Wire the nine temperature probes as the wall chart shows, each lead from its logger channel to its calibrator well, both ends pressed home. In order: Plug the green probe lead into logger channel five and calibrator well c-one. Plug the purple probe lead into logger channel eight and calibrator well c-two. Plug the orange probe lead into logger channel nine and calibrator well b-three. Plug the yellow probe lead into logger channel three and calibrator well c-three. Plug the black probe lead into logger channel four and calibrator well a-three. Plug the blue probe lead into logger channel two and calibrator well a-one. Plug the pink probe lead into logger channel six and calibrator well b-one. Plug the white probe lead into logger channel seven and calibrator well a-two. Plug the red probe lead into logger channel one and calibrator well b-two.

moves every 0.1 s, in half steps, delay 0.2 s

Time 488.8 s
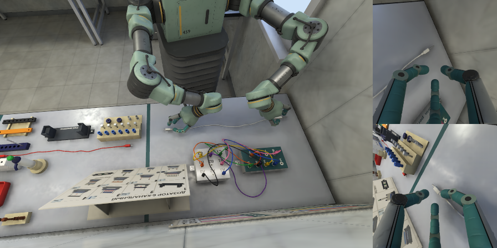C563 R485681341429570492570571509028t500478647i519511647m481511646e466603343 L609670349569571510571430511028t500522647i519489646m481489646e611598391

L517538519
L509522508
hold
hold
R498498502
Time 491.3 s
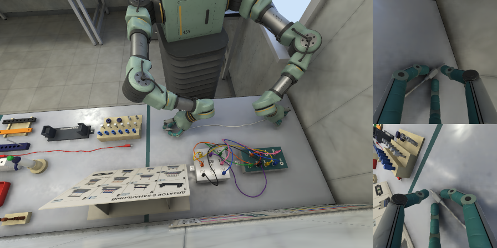C563 R478689339430571494571571505027t500478647i518510646m481510646e460610343 L622689358568571519568429519027t500522647i519490646m481490646e617612397

Rt500518491i478490487m522489487 Lt500484493i482509491m519509490
Rt500519490i477489485m523488485 Lt500479489i476512485m524512484
R500498502i478490486m522490486 Lm521510486
Rt500509495m523492485 Lt500488494i478508486m522509486
Ri478492486 Lt500490495m522508486
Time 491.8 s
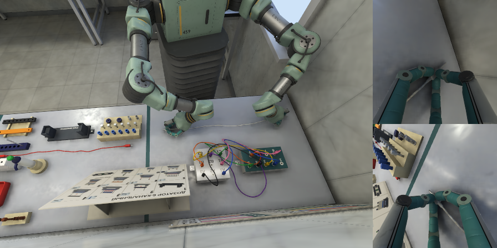C563 R478691339430571494571571505005t500492641i511503642m489503643e460611343 L623691358568571520568430519007t500510642i512497643m489497642e617613397

Rt500508496i477492485
Ri477493485 Lm523508485
Li478507486
hold
Rm524493484
hold
L497500504
hold
R498498502t500507496i476493484 L497498504
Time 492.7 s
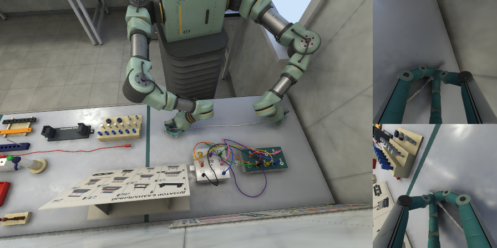C563 R478690339430571494571571505003t500493641i511502643m489502643e460611343 L623690358568571519568429519004t500507641i511498642m489498643e617613397

R500488502 L494488501t500492495i477507485m524507484
R504476503 L490474500
R508458501500500498500i476494484m524494484 L481452493i477506485
R510444502499502492500e490462496 L472434487498498502500t500493496
R508446501496508477500i475494484m525494484e454466496 L457416476493496505500i476506485
R504454501491514460500t500506497e419478498 L443406464488490512500
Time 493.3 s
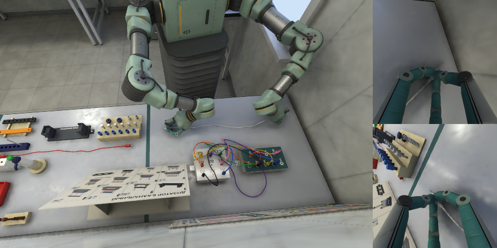C563 R479686339430571494571570505003t500494641i511502643m489502643e460608343 L621686357568571519568430519003t500506640i511497642m489498643e617610396

R500464500487518445500e386494505 L426398449480482521500m525507483
R498464500487520437500i475494483m525494483e368504514 L416396437470476531500
R496464499487520433500e360514524 L407398429465472537500t500496498
R498466500487522433500e356528536 L403406424463470540500i476506484
R498466500485522433500m526494483e360534547 L400416422463470540500m526506482
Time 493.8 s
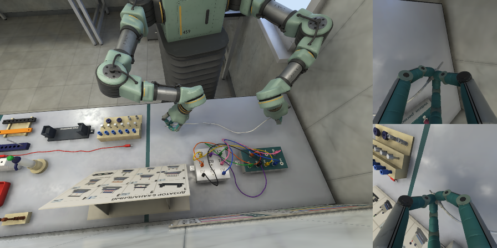C563 R481677339459591495591541491003t500494641i511503643m489503643e441602343 L606665346554583515574444537002t500505640i511497643m489498643e613595392

R498466500485522433500t500505497 L399422418463470540500i475506484
R498468500485522433500i474494482 L395430417463470538500
R498470500485522433500m526494482 L395436415463470538500
R498468498485522433500t500504498 L393440413463470538500t500497499
R498468498485522433500 L393444413461470540500m527506482
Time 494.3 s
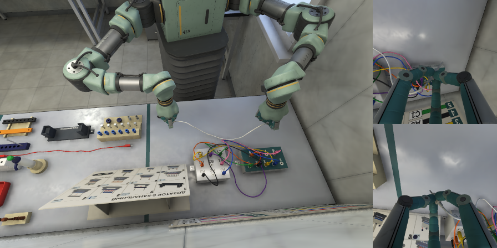C563 R482671338508599487596488473003t500494641i511503643m489503643e410609354 L582648327525597499573482565002t500505640i511497643m489498643e606586388

R499470496487520437500 L391452412461470540500m527506481
R499470494489516445500 L391460412461470540500i474506483
R502460486492510462500m527494482 L388474410463472540500
R506452479496506477500i473494481 L388488408461472540500t500498499
R507456473 L390514410461470540500
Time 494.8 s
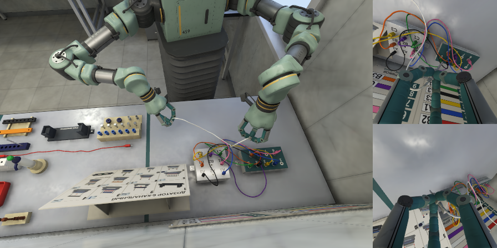C563 R482664336549583473574444463003t500494641i511503643m489503643e388615373 L557637306498596473555523580002t500505640i511497643m490497643e595585383

R506468477t500503498m527494481 L397540415463470538500m528506480
R504482487 L414572432468476531500
Rt500503499 L434590450476482524500i473506482
L460596471483490513500t500499500
L478588486
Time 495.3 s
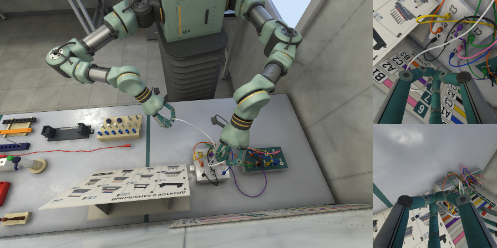C563 R483657331554579471570439463003t500494641i511503643m489503643e386613374 L533644286482583447527556579002t500505640i511497643m490497643e583596377

L492570497
Rm528494481 L498550502
R502496502t500503499 L501526504
Rt500502499 Lt500499500m529505479
Ri472494480m528494480
